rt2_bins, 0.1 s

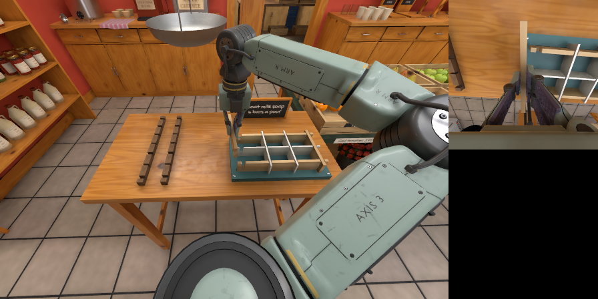R 651 -26 130, 0 0 -100, 10 -99 0, 9. Base. Head 0 48. Camera 235 0 495, 67 0 -74, 0 -100 0

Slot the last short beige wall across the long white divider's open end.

0 124 119 126 129 128 124 255 128 128 128 128 128
